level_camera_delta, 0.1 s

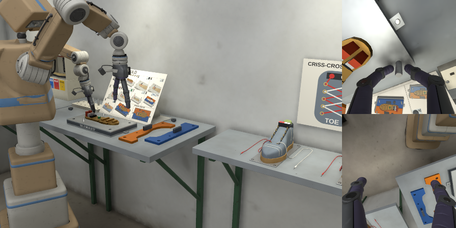R -196 338 1362, 0 100 0, -47 0 88, 126, tips 0 -74 146, 0 74 147. L -448 539 1964, 21 98 7, -37 1 93, 20, tips 0 19 146, 0 -18 146. Base. Camera 593, 0 28 96, 100 0 0

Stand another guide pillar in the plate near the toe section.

R500500500 L500500500500500500505t500503500i500497500 B500500500
